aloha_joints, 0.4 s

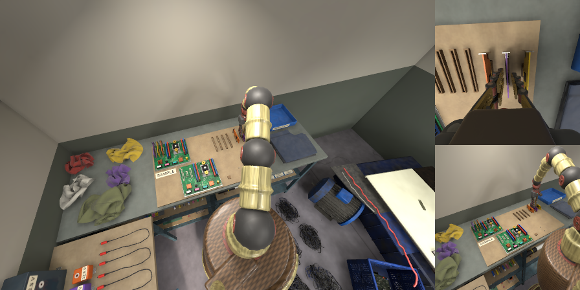R joints 45 67 0 70 0 43 -25, 554 -531 76, 0 0 -100, -36 -93 0, 19. Torso joints 412. Base. Camera 37 137 1045, 46 -37 -81, -63 -78 0
[0.794, 1.163, 0.000, 1.229, 0.001, 0.744, -0.430, 0.14, 0.412, 0.000, 0.000, 0.000]

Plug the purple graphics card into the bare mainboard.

[0.793, 1.166, -0.001, 1.225, 0.001, 0.748, -0.430, 0.00, 0.412, 0.000, 0.000, 0.000]
